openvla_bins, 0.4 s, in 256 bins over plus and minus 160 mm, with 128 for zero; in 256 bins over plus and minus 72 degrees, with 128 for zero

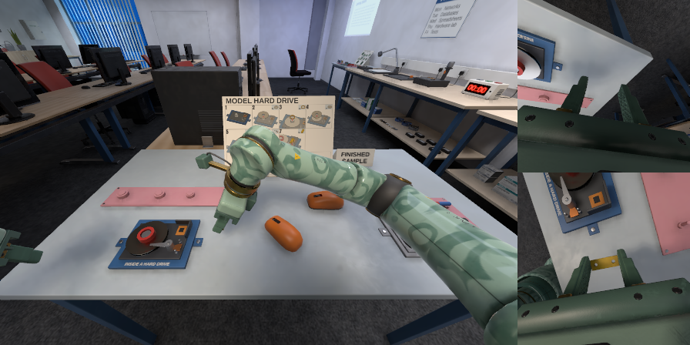R -91 112 418, -42 70 58, 9 -60 80, 42. L -436 153 303, -23 51 83, -96 3 -29, 48. Base. Camera 428, 0 -79 -61

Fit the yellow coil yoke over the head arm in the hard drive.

62 143 111 128 123 125 86 128 128 128 128 128 128 112 128 128 128
